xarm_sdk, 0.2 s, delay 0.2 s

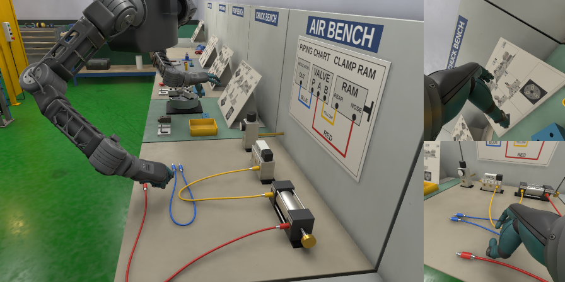R 263 -437 913, -22 44 -87, 88 47 1, 15, tips 17 26 106, 17 69 108, 7 43 74, -10 40 66. L 170 260 1023, 25 65 -71, -75 -34 -57, 96, tips 15 12 123, 21 -106 124, 4 -106 125, -13 -107 122. Base. Camera 710 -1111 1445, -32 84 -44, 93 36 1
right.set_servo_cartesian([263.1, -437.5, 913.1, 179.1, -29.4, 118.2])
right.set_gripper_position(136)
right.move_thumb(17.3, 25.6, 106.4)
right.move_index(17.0, 68.6, 107.7)
right.move_middle(6.6, 43.4, 74.1)
right.move_ring(-9.8, 40.0, 65.7)
left.set_servo_cartesian([170.4, 259.7, 1022.7, -141.4, 24.1, -47.9])
left.set_gripper_position(850)
left.move_thumb(15.0, 12.0, 123.1)
left.move_index(21.1, -105.6, 124.2)
left.move_middle(3.9, -106.2, 125.3)
left.move_ring(-12.6, -106.9, 121.5)
base.move(0.0, 0.0, 0.0)

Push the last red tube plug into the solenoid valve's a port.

right.set_servo_cartesian([242.1, -435.3, 910.9, 178.9, -30.0, 123.2])
right.set_gripper_position(140)
right.move_thumb(16.8, 24.7, 105.9)
right.move_index(17.0, 68.5, 107.8)
right.move_ring(-9.8, 40.0, 65.6)
left.set_servo_cartesian([170.6, 259.7, 1022.8, -141.4, 24.1, -47.9])
